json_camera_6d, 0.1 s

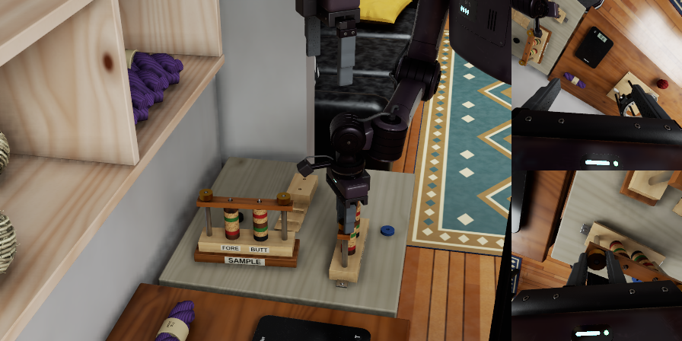R 186 108 1537, 4 86 51, -27 -48 84, 27. L 106 -160 1090, 4 86 50, 30 47 -83, 110. Base. Camera 1014, -4 -86 -50
{"right": {"position": [0.186, 0.108, 1.537], "rotation": [-0.962, 0.170, -0.215, -0.272, -0.479, 0.835], "gripper": 0.027}, "left": {"position": [0.106, -0.160, 1.090], "rotation": [0.952, -0.187, 0.244, 0.305, 0.471, -0.828], "gripper": 0.110}, "base": [0.000, 0.000, 0.000]}

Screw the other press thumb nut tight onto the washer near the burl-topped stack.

{"right": {"position": [0.186, 0.108, 1.537], "rotation": [-0.960, 0.174, -0.221, -0.278, -0.478, 0.833], "gripper": 0.037}, "left": {"position": [0.107, -0.160, 1.090], "rotation": [0.952, -0.186, 0.244, 0.305, 0.470, -0.828], "gripper": 0.110}, "base": [0.000, 0.000, 0.000]}
